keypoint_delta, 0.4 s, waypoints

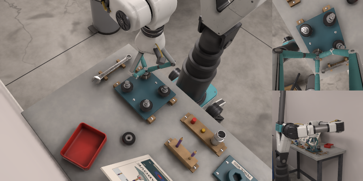R 67 670 471, 0 100 0, -98 0 20, 10, tips 0 -11 167, 10 6 167, -10 5 167. Camera 705, 5 86 52, 100 -6 0

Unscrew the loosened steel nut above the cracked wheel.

R499500500485499519517500477t500505497i493496496m509496495
